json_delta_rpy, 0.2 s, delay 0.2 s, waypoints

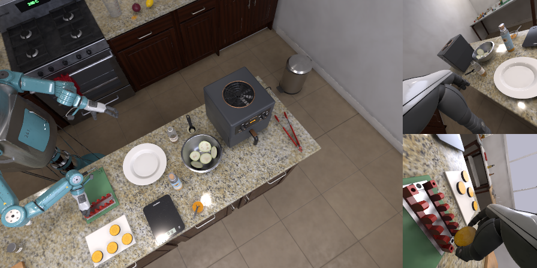R 374 -451 88, -44 -21 -87, 43 -90 0, 34, tips 15 13 124, 16 81 126, 7 43 70. L 561 -15 299, 0 0 -100, -100 0 0, 96, tips 15 12 123, 21 -106 124, 4 -106 125. Base. Camera 1086 -737 1418, -2 43 -90, 99 -12 -8

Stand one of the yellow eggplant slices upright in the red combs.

{"right": {"position": {"x": 1.0, "y": 1.0, "z": -2.4}, "rotation": {"roll": 0.1, "pitch": -0.6, "yaw": 0.0}, "grip": 0.32, "thumb": {"thumb_x": -0.1, "thumb_y": 1.6, "thumb_z": -0.1}, "index": {"index_x": -0.3, "index_y": -1.5, "index_z": -0.1}, "middle": {"middle_x": 0.0, "middle_y": 0.0, "middle_z": 0.3}}, "left": {"position": {"x": 0.2, "y": -0.5, "z": -0.2}}, "base": {"forward": 0.2, "left": 0.0, "turn_left": 0.0}}
